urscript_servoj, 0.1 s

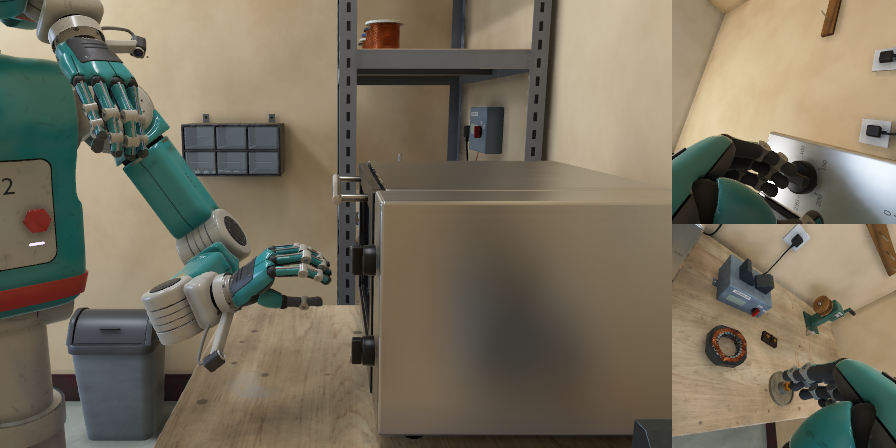R joints 117 18 -84 107 -101 95 -92, 326 15 314, 0 0 -100, 100 0 0, 63, tips 10 -8 81, 14 69 82, 3 70 83, -8 70 80, -19 69 68. L joints 23 30 -52 100 -76 -84 64, 391 190 162, 62 76 -21, -48 15 -86, 25, tips 10 -13 82, 14 -48 82, 2 -48 83, -8 -49 80, -18 -50 72. Torso joints 479. Camera 815 -209 345, -69 70 -19, 71 71 0
servoj([2.0400, 0.3179, -1.4731, 1.8653, -1.7607, 1.6582, -1.6131]) # right
rq_move(0) # right
set_thumb([0.010, -0.008, 0.081]) # right
set_index([0.014, 0.069, 0.082]) # right
set_middle([0.003, 0.070, 0.083]) # right
set_ring([-0.008, 0.070, 0.080]) # right
set_little([-0.019, 0.069, 0.068]) # right
servoj([0.4024, 0.5295, -0.9157, 1.7413, -1.3284, -1.4609, 1.1206]) # left
rq_move(154) # left
set_thumb([0.010, -0.013, 0.082]) # left
set_index([0.014, -0.048, 0.082]) # left
set_middle([0.002, -0.048, 0.083]) # left
set_ring([-0.008, -0.049, 0.080]) # left
set_little([-0.018, -0.050, 0.072]) # left
set_torso([0.479])

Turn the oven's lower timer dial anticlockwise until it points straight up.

servoj([2.0406, 0.3176, -1.4728, 1.8642, -1.7602, 1.6585, -1.6140]) # right
servoj([0.4248, 0.6173, -0.9749, 1.8298, -1.1639, -1.3951, 0.6726]) # left
set_little([-0.018, -0.051, 0.072]) # left
